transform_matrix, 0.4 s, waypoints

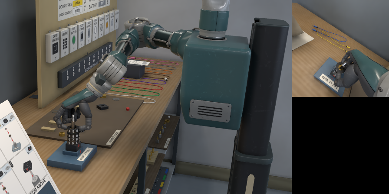R 435 17 94, -4 24 -97, 99 16 0, 21, tips 17 22 106, 17 70 108, 7 44 67, -10 41 59, -21 40 53. Base. Camera 16 1088 605, 17 -93 -32, -98 -20 6
matrix: -0.153 0.987 -0.038 0.435 0.958 0.158 0.239 0.017 0.242 0.000 -0.970 0.094; gripper: 0.021; thumb: 0.017 0.022 0.106; index: 0.017 0.070 0.108; middle: 0.007 0.044 0.067; ring: -0.010 0.041 0.059; little: -0.021 0.040 0.053
base: 0.000 0.000 0.000

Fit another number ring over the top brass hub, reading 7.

matrix: -0.176 0.983 -0.046 0.435 0.953 0.182 0.241 0.017 0.245 -0.001 -0.970 0.090; gripper: 0.017; thumb: 0.016 0.023 0.106; index: 0.017 0.066 0.107; middle: 0.007 0.044 0.066; little: -0.021 0.041 0.053
